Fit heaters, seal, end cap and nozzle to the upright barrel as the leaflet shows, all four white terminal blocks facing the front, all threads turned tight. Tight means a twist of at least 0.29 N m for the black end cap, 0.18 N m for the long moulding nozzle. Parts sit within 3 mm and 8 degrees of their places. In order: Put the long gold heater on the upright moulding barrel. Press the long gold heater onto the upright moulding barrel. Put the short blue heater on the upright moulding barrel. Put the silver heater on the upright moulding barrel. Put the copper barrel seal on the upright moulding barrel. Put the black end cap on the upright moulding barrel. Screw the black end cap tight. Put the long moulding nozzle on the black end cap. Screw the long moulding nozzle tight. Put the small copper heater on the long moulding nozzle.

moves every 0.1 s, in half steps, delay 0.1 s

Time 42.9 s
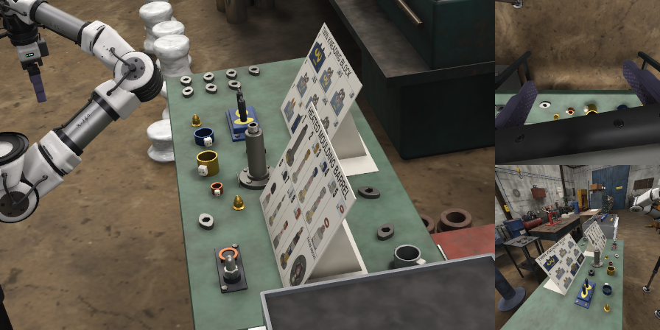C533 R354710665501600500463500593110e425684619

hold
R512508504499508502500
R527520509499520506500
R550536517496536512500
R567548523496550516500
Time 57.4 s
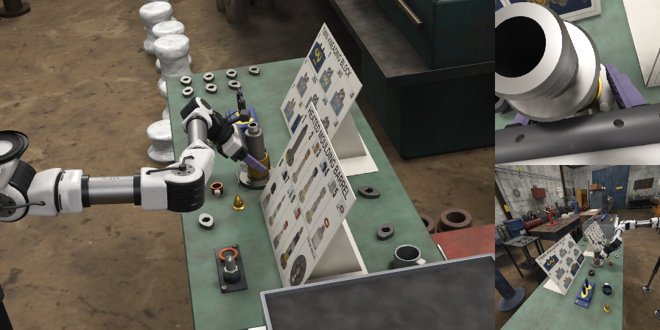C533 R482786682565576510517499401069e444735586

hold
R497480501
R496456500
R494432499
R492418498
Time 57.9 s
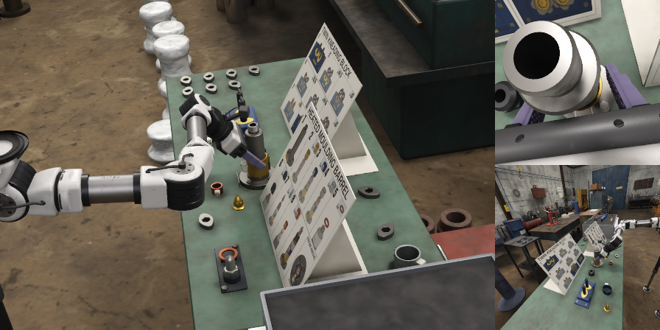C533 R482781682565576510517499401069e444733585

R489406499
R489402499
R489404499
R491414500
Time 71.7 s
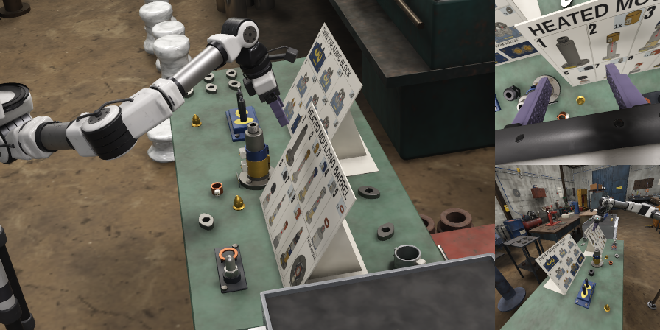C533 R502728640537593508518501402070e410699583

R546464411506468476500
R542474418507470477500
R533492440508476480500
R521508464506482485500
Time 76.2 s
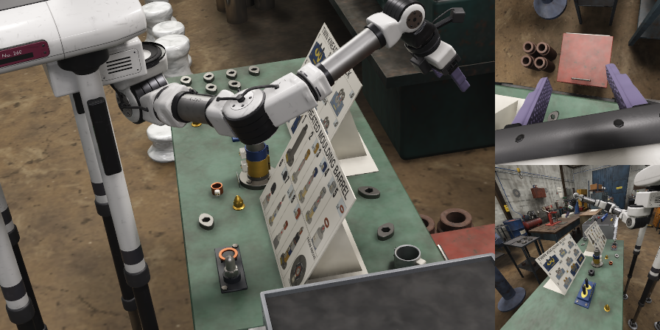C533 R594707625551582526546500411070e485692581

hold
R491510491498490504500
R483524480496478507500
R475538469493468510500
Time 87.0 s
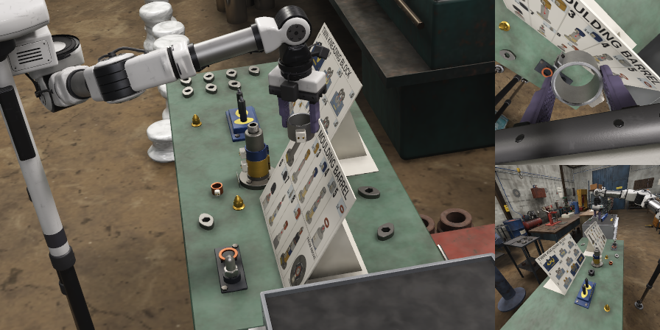C533 R509716604500600500588500452056e420675599

hold
hold
hold
hold
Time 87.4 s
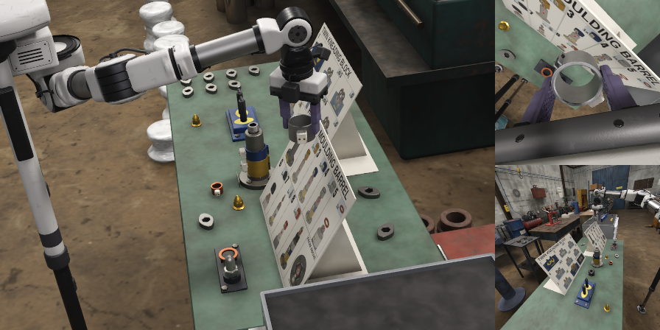C533 R509717604500600500588500452056e420675598

hold
R491502522500510500500
R482506549500520500500
R473512576500530500500
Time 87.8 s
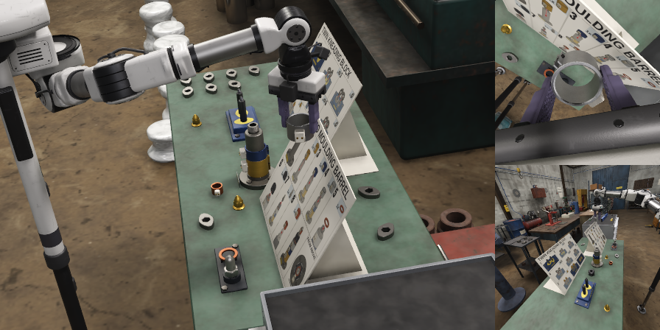C533 R508717607500600500585500448056e420674598

R466514593499538502500
R461516603501544503500e488494494
R460518605502546501500e495506493
R460520605502546501500e503516495
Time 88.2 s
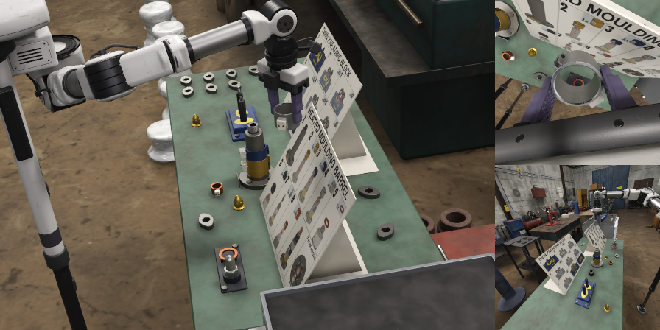C533 R501720626500600500567500426056e416672597

R460518605501546503500e513520500
R461516608499546502500
R461518608499546502500e522504514
R461520608500546500500e528510516
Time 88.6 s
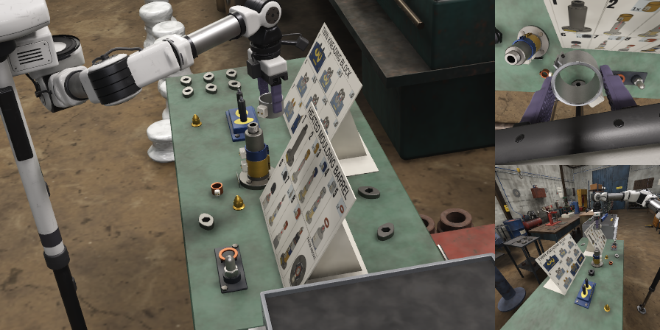C533 R492725652500600499535499406056e419674598

R461526603502548501500e529506522
R462534602502550501500e534514522
R465546595500552500500e542526524
R473564580499552502500e540528523
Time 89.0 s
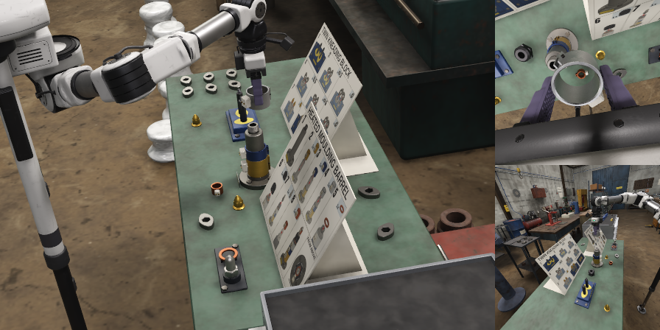C533 R484732673501600500500500400056e426677602

R478576561501548503500e533520523
R486570536502538501500
R495552515500526500500
R498528504500514500500
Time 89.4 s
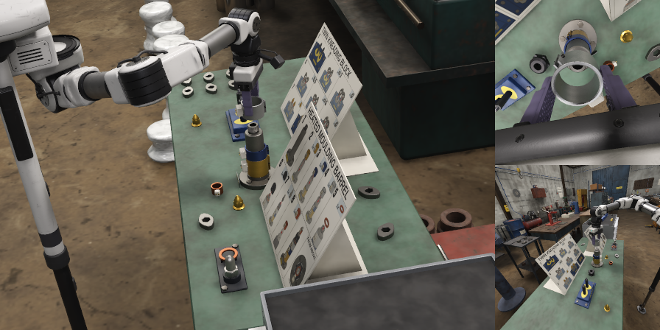C533 R480745681500600500474500403056e431680605

hold
hold
hold
hold
R498518499498498499500
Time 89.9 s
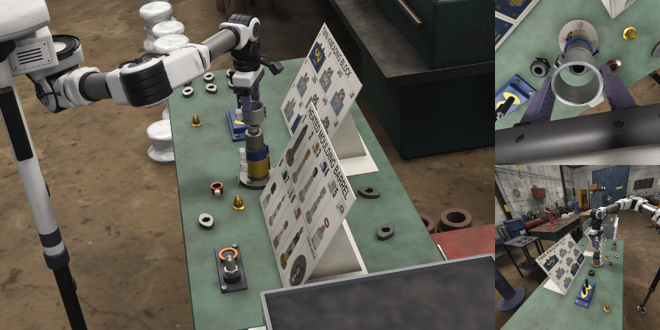C533 R480748682500600500471500404056e431682606

R496536498497498496500
R496542500
R498538499
R500536500
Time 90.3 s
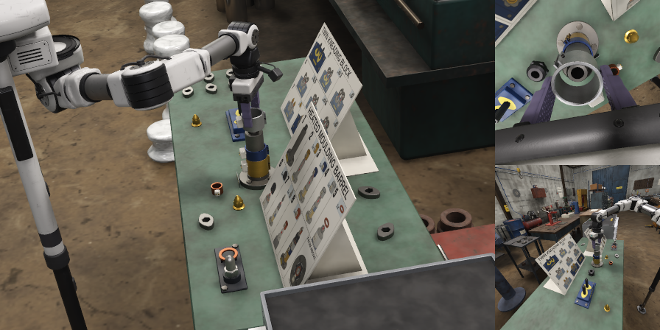C533 R480754682501600499471499404056e432683605

R500536500
R500542500
R501546498
R503538499
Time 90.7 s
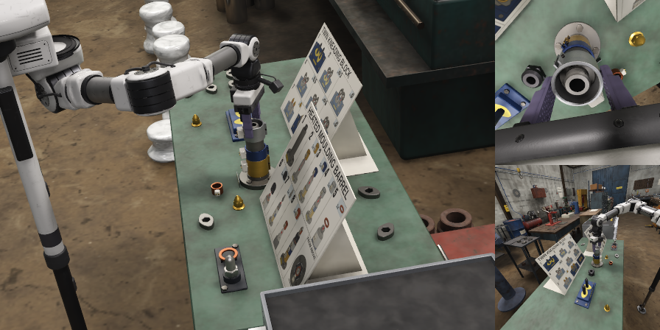C533 R480762682501600499472499404056e433687605

R503526499500502500514
R503514499
R503506499500500500500
hold
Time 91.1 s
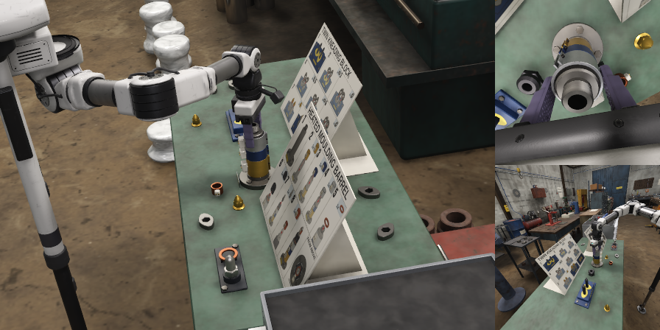C533 R479768682501600499471499404056e434690605

hold
hold
hold
hold
hold
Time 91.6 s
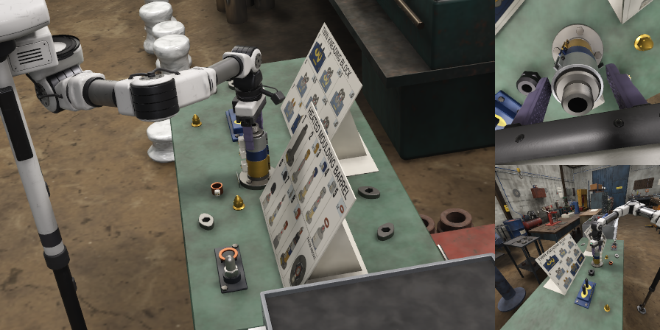C533 R480768682501600499471499404070e434690605

R498476499
R498450499
R497422496500498500500
R497410487500490500500
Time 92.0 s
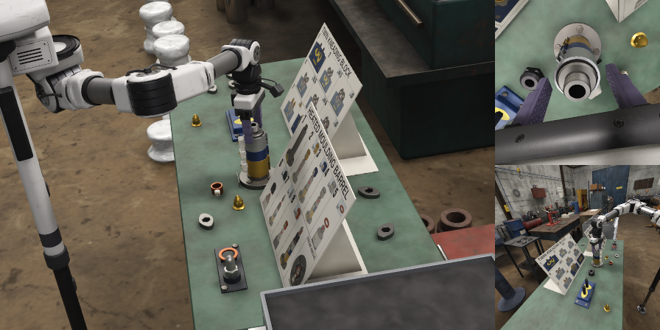C533 R480761682501600499471499404070e433688605

R491420455500468500500
R482442421499444502500
R476470398499428502500
R477492392500420500500
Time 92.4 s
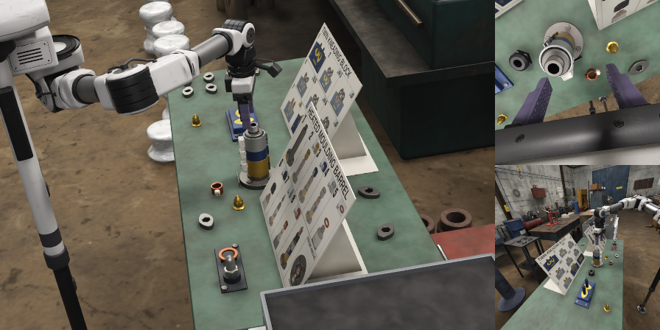C533 R477746670501600499499499400070e425681599

R478514393500418500500
R478528394499418502488
R478542397499420502500
R479550400499420502500
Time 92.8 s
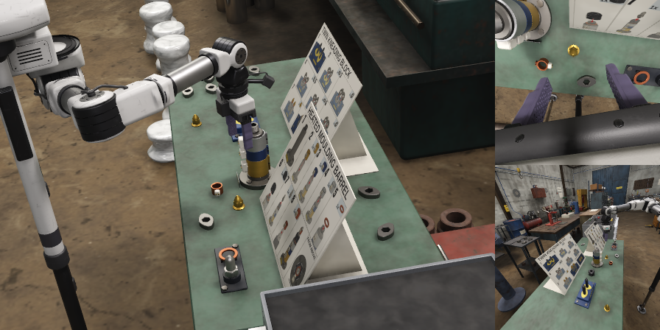C533 R472751645501600500561499421068e405691584

R479556404498420499500
R480558407498422499500
R480558407500424500500
R481560405500424500500
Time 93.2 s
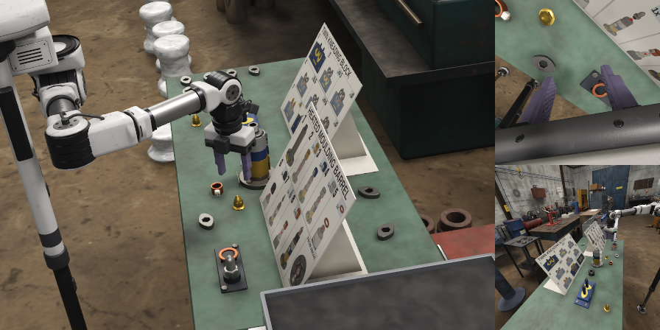C533 R468763625500600500594500466058e390700577

R480562407500422500500
R481564410498424499500
R484566418498426499500
R485564427500432500500
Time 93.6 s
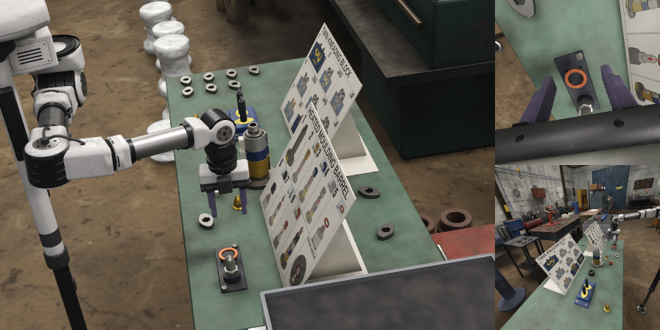C533 R464775608500600500599500514058e381706575

R490556450500448500500
R493544470498464499500
R497526487498480499500
hold
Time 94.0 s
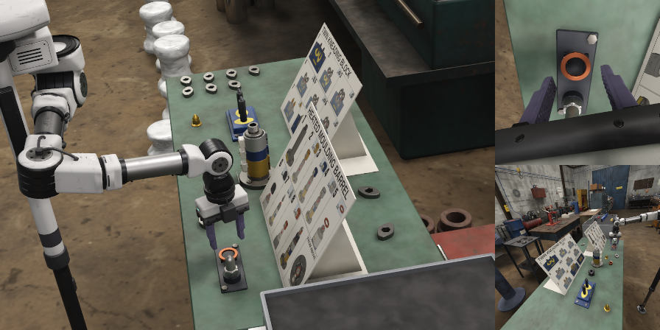C533 R462786599500600500588500547058e376711575

hold
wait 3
R502498501
hold
hold
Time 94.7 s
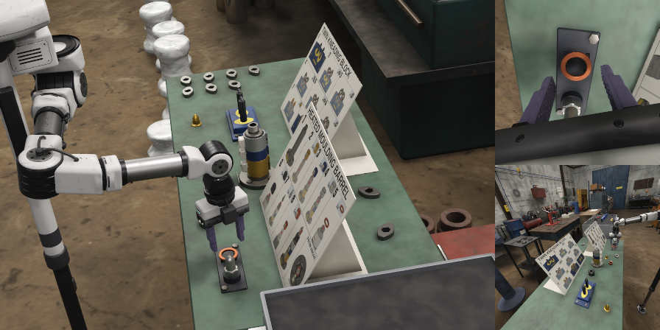C533 R462786599500600500588500548058e376711575

hold
R498514499
R496528498
R496536498
R498534499
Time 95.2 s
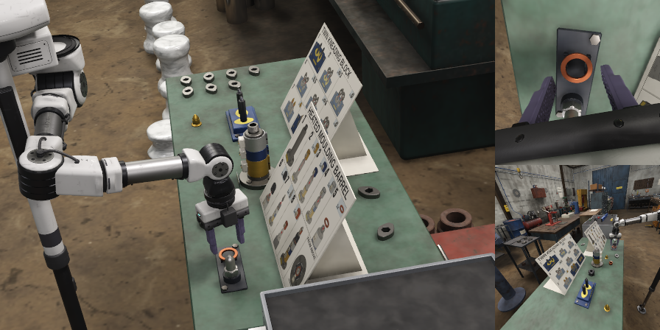C533 R462789598500600500588500548058e376713575

R500526500
R499518502
R499510502
hold
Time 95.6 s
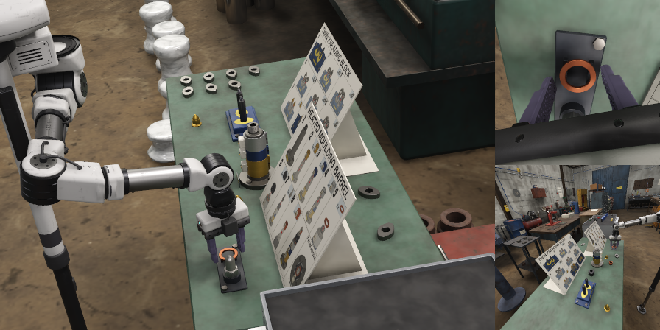C533 R461795598500600500588500548058e376716575

hold
R500500500500500500460
R500500500500500500460
R500500500500500500460
hold
R500500500500500500460
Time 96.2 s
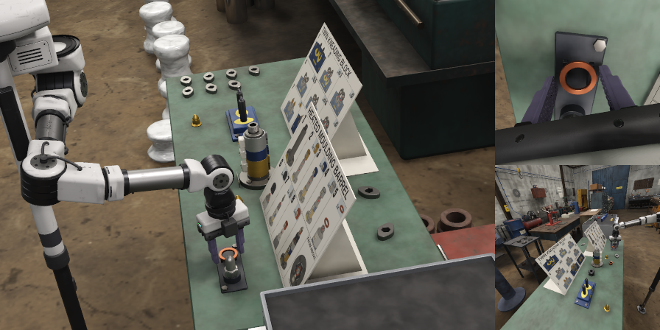C533 R462795599500600500588500548044e376716575

R500500500499500502490
R500500500499500502490
R500500500500498500490
hold
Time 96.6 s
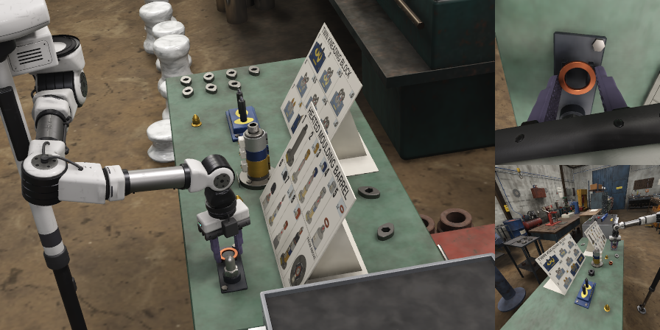C533 R462795599500600500589500546044e377716575

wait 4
R500478500e494496499
R499454502
R502424514
R504418531
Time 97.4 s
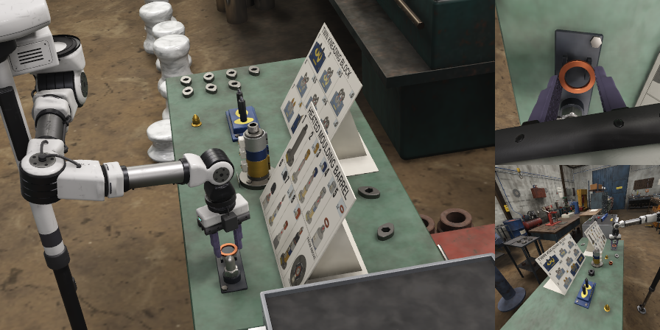C533 R462789599500600500588500547043e376714575

R514426556
R520436575
R519444586
R519448590
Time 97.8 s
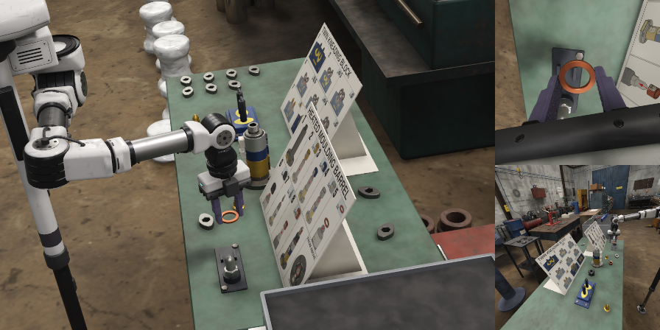C533 R465774611500600500588500547043e381706575

R521448591502500501500
R521450591e563484517
R521450591
R521450591
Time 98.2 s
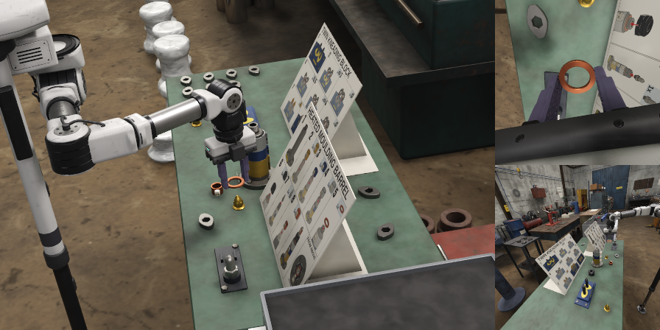C533 R470762633500600500588500547043e397700579

R521450591
R520452593
R522456594
R523460595
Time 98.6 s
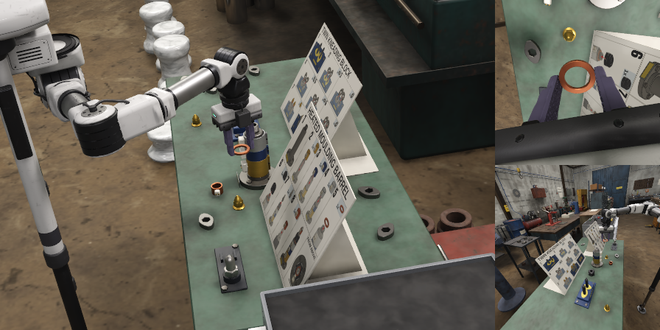C533 R474752653500600500588500547043e412694586

R523466597
R522476599
R521494596
R522512585
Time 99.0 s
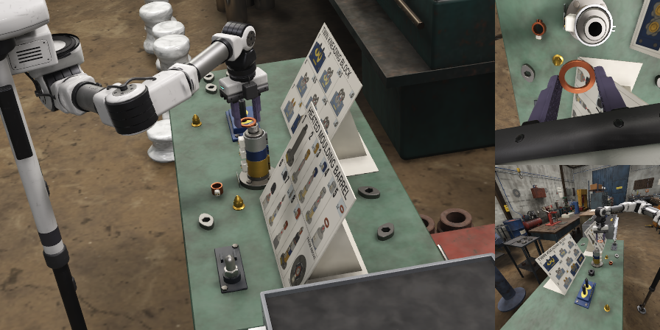C533 R478746671500600500588500547043e423690595

R516528557500500500500
R507534530
R502522510
hold
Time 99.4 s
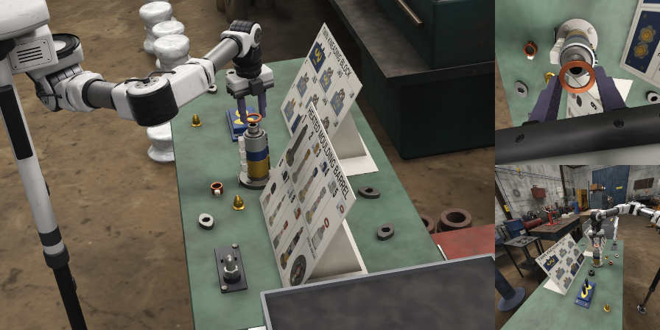C533 R481752681500600500588500547043e433692604

hold
R497508501504500502500
R496518500
R498520499503500504500
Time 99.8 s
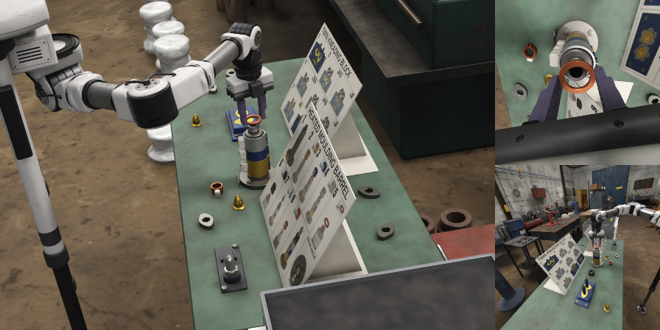C533 R480754681499600501588500547043e433693603

R500518500
R500520500
R498522499
R500522500
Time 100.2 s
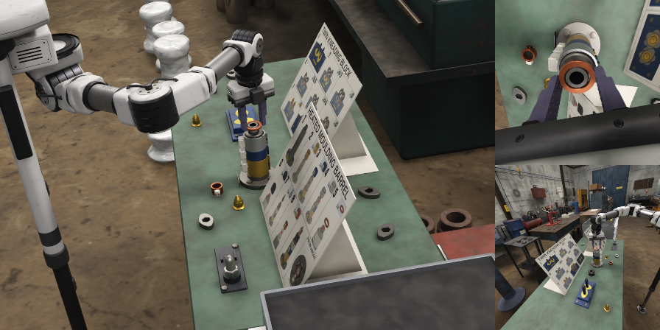C533 R480758681498600502588501547043e433695603

R500520500501500498515
R500514500
R500506500500500500500
hold
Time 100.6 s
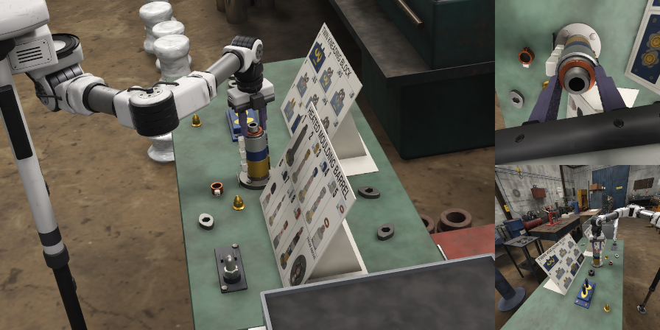C533 R480761681499600502588500547043e433697603

hold
hold
hold
hold
R500478500
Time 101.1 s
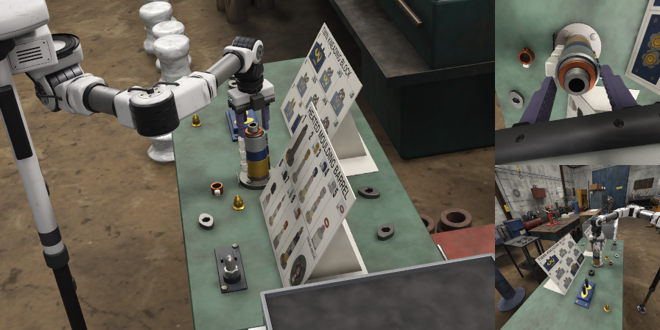C533 R480761681498600502588501547058e434698603

R498454504
R497440523
R497444550500502500500
R497474577498504499500
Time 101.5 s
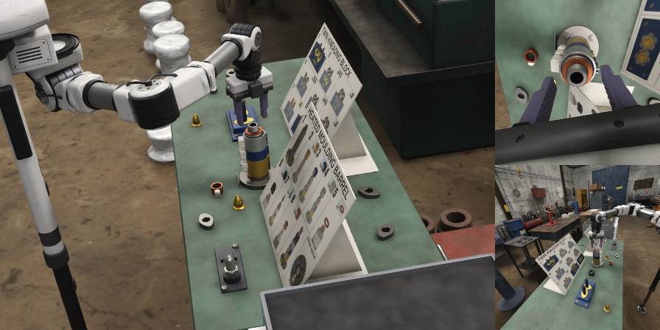C533 R480752685499600502588500547058e434694604

R495512594498506499510
R495550589498508499500
R496574574500508500500
R496588561500506500500
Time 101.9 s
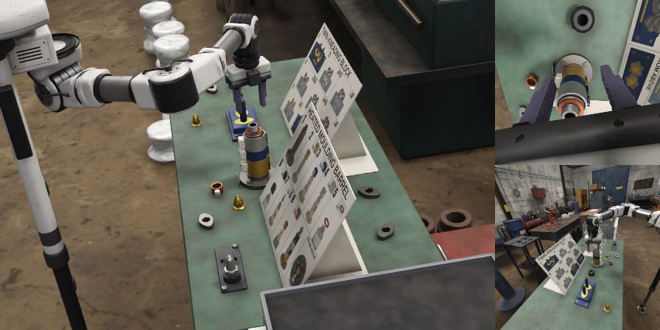C533 R479759704499600501591501542062e445694619

R496594552500506500500
R498594544499506497500e525556540
R500588536499504497500e518550531
R500570522
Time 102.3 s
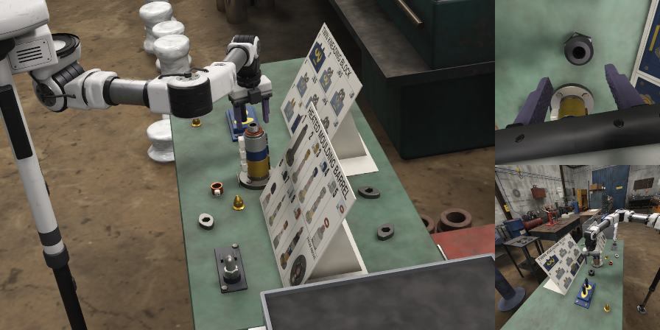C533 R478776713500600500592500539068e450702626

R501550512500502500500
R500524504
hold
hold
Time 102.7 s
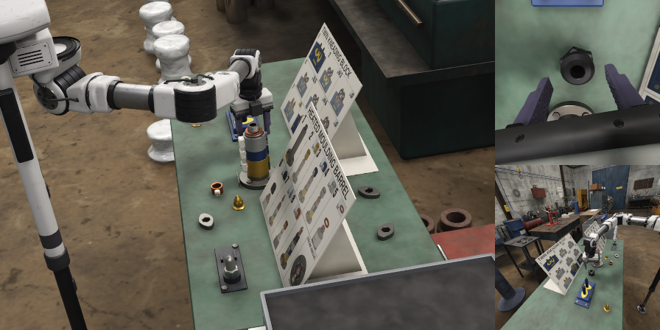C533 R478785715500600500592500538068e452708630

hold
R499520497501502498500
R500538496
R500550496500502500500
R503546499
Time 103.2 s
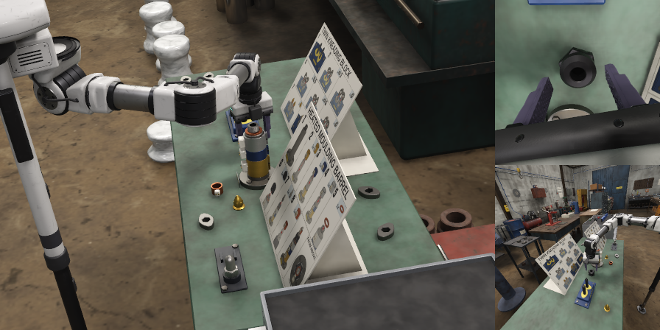C533 R478789715500600500593500537068e452710630

R500538500
R500526500
R500514500
hold
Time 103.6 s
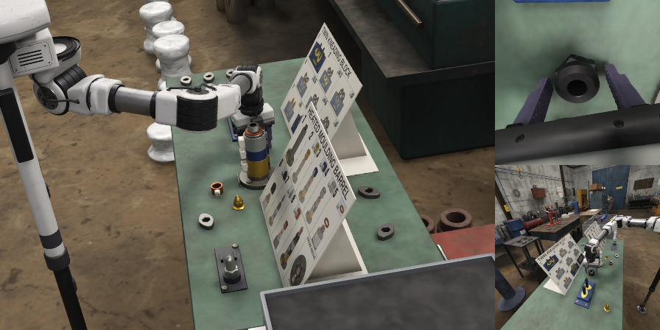C533 R478797714500600500593500537068e452714631

hold
R500500500500500500460
R500500500500500500460
R500500500500500500460
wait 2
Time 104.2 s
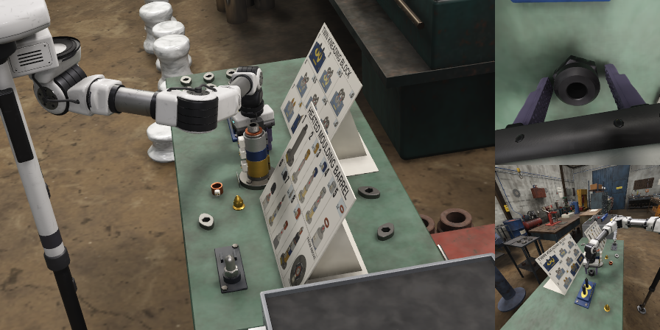C533 R478798714500600500593500537062e452714631

R500500500500500500460
R500500500500500500490
R500500500500500500490
R500500500500500500490
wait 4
R500476500
R500450500500498500500
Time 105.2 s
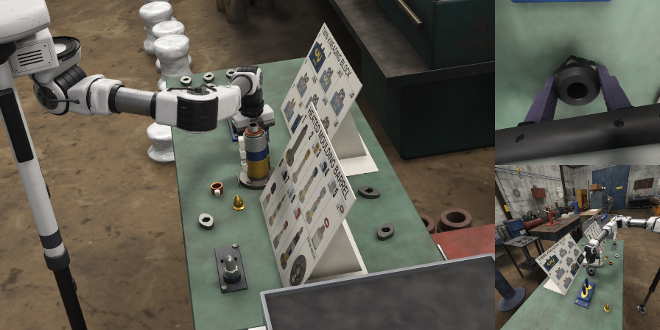C533 R478797714500600500593500537050e452713631

R500418496500486500500
R499400488500470500500
R500388482501446498500
R500388478500428500500
